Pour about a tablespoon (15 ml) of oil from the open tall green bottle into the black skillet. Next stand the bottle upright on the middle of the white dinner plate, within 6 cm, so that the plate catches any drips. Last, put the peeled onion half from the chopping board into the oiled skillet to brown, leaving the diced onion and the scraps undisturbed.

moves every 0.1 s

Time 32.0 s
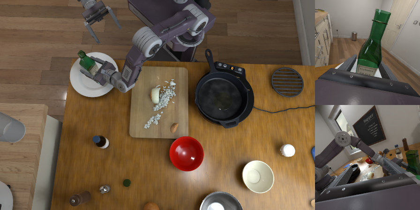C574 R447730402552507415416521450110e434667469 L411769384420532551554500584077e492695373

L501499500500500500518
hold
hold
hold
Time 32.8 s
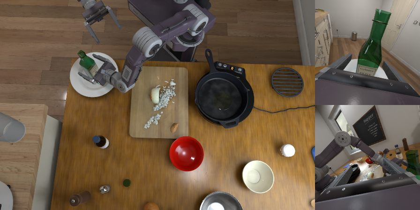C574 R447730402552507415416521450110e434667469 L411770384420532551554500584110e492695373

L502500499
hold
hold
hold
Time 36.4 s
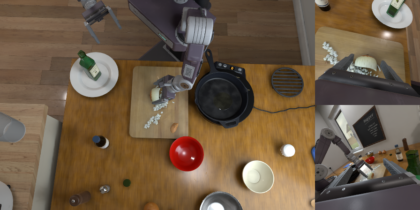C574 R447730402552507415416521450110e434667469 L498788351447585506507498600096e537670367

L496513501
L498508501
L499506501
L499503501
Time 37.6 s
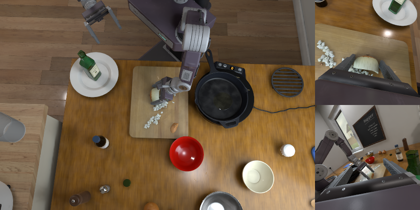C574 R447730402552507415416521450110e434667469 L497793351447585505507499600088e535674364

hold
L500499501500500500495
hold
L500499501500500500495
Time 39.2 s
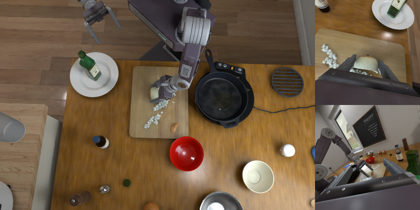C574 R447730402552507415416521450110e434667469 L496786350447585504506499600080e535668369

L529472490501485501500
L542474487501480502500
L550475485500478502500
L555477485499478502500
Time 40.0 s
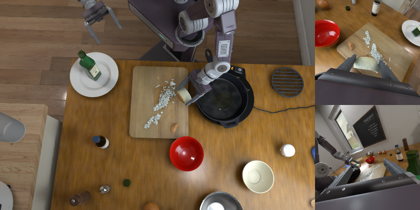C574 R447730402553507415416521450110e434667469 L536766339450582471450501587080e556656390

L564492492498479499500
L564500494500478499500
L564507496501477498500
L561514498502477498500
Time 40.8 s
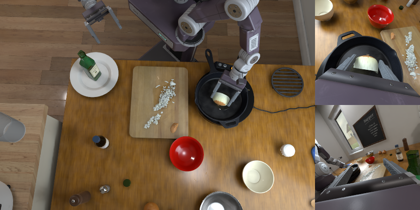C574 R447730402553507415416521450110e434667469 L583775337475583451411499545080e575663391

L515521503502493499500
L507516503501496499500
L502510502
L500505501
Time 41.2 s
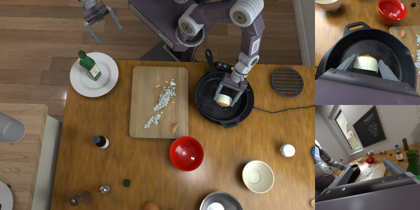C574 R447730402552507415416521450110e434667469 L587782338479585451408499538080e580667388

L499501501501500500500
hold
hold
hold
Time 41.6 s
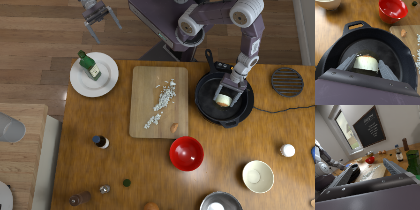C574 R447730402552507415416521450110e434667469 L587782338479585452408499538080e580667388

hold
hold
hold
hold
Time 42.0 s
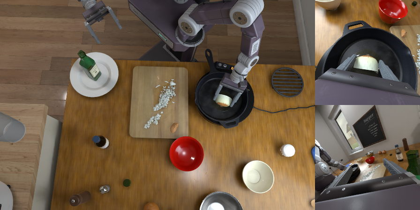C574 R447730402552507415416521450110e434667469 L587782338479585452408499538080e580667388

hold
hold
hold
hold
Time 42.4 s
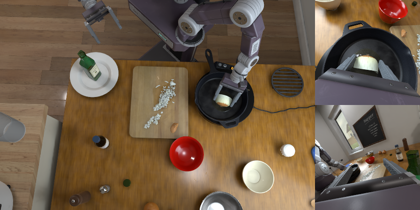C574 R447730402552507415416521450110e434667469 L587782338479585452408499538080e580667388

hold
hold
hold
hold
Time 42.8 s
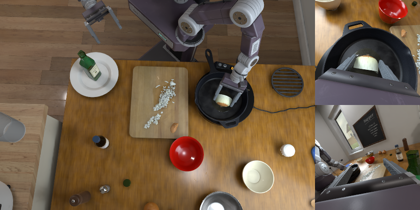C574 R447730402552507415416521450110e434667469 L587782338479585452408499538080e580667388

hold
L500499501500500500527
hold
hold
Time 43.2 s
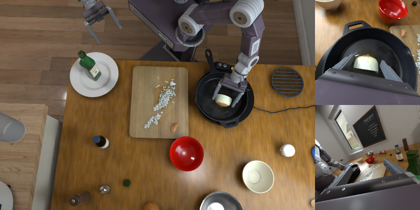C574 R447730402552507415416521450110e434667469 L587782338479585452408499538107e580667388

hold
L500498500
L500493502
L501484505
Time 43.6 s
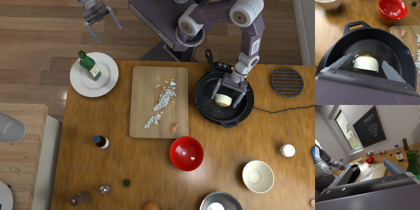C574 R447730402552507415416521450110e434667469 L587781338479585452408499538107e579666389

L503473510499500500500
L506464515
L509457522
L510456527
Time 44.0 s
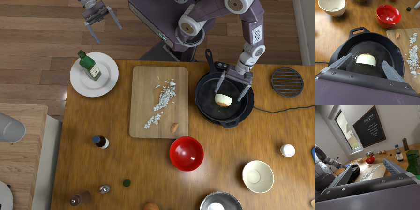C574 R447730402552507415416521450110e434667469 L590767344479584451407499538107e572658398

L511462528
L509472524
L507482517
L504490510
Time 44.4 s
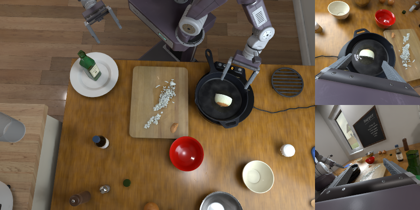C574 R447730403552507415416521450110e434667469 L594754354479585451407499538107e565654407

L502496505
hold
hold
hold
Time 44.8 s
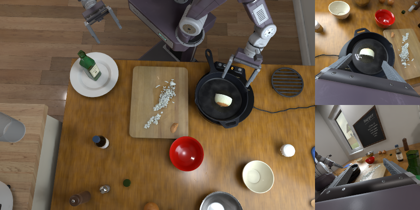C574 R447730402552507415416521450110e434667469 L595753355479585451408499538107e565654407

L499499500
hold
hold
hold
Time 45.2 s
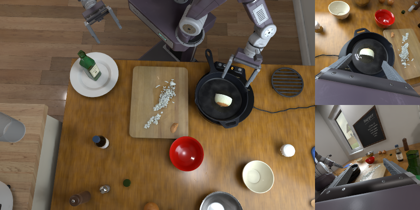C574 R447730402552507415416521450110e434667469 L595753355479585451408499538107e565654407

hold
hold
hold
hold
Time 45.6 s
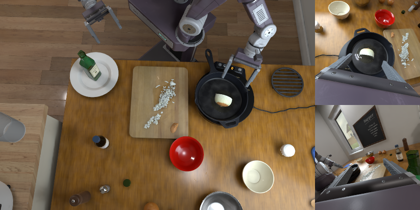C574 R447730402552507415416521450110e434667469 L595753355479585451408499538107e565654407

hold
hold
hold
hold
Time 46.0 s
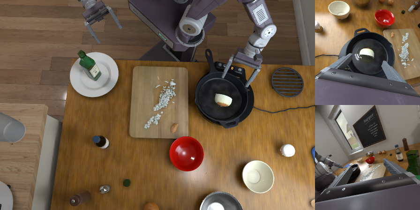C574 R447730402552507415416521450110e434667469 L595753355479585451408499538107e565654407

hold
hold
hold
hold
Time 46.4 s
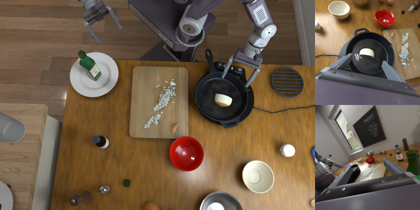C574 R447730402552507415416521450110e434667469 L595753355479585451408499538107e565654407

done
